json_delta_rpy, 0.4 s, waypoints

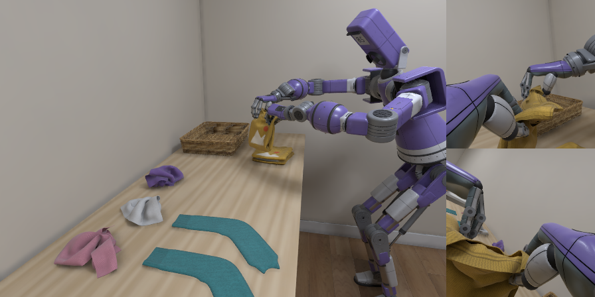R 683 -37 1033, 45 30 -84, 70 47 54, 4, tips 17 31 126, 21 50 126, 5 50 126, -12 47 122. L 611 45 1031, 17 -70 -70, -78 34 -53, 3, tips 12 -33 126, 17 -51 125, 3 -51 127, -13 -48 122. Base. Camera 735 1419 1333, 8 -95 -30, -100 -7 -3

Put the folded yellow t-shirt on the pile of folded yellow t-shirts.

{"right": {"position": {"x": 0.8, "y": 13.8, "z": -0.3}, "rotation": {"roll": 0.0, "pitch": 0.0, "yaw": 11.0}, "grip": 0.00, "thumb": {"thumb_x": 0.6, "thumb_y": 30.4, "thumb_z": -11.2}, "index": {"index_x": -1.4, "index_y": -14.3, "index_z": -5.3}, "middle": {"middle_x": -0.2, "middle_y": -7.0, "middle_z": -3.9}}, "left": {"position": {"x": -17.5, "y": -7.5, "z": -0.4}, "rotation": {"roll": 0.0, "pitch": 0.1, "yaw": 9.9}, "grip": 0.00, "thumb": {"thumb_x": 5.8, "thumb_y": -29.0, "thumb_z": -10.7}, "index": {"index_x": 1.9, "index_y": 15.0, "index_z": -5.7}, "middle": {"middle_x": 1.3, "middle_y": 10.2, "middle_z": -5.4}, "ring": {"ring_x": 0.1, "ring_y": 0.6, "ring_z": -0.3}}, "base": {"forward": -0.1, "left": 0.1, "turn_left": 0.0}}
